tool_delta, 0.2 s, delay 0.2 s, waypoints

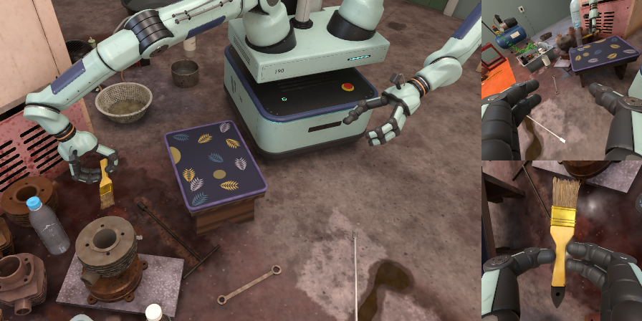R -399 915 788, 40 92 -2, -90 38 -23, 15, tips 0 -21 158, 15 17 159, -15 17 159. L 378 692 797, -78 48 -41, -33 25 91, 90, tips 0 62 177, 15 -51 178, -15 -51 178. Camera 1090, 3 73 69, 100 -4 0

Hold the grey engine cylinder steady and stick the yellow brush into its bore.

R523451471515507528486t500510494i500491496m500490495 L541517547502500495470t500486500i500519500m500519500
